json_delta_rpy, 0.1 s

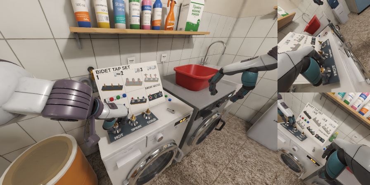R 548 -417 202, 0 1 -100, 87 50 0, 47, tips 21 24 153, 30 91 155, 6 92 155. L 558 55 61, 20 16 -97, -61 79 0, 22, tips 21 -34 153, 29 -79 155, 6 -75 155. Base. Head -8 31. Camera 264 -11 414, 85 -11 -52, -13 -99 0

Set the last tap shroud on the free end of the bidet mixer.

{"left": {"position": {"x": -0.4, "y": 0.5, "z": 0.0}, "rotation": {"roll": -0.1, "pitch": -0.1, "yaw": -6.7}, "grip": 0.06}}
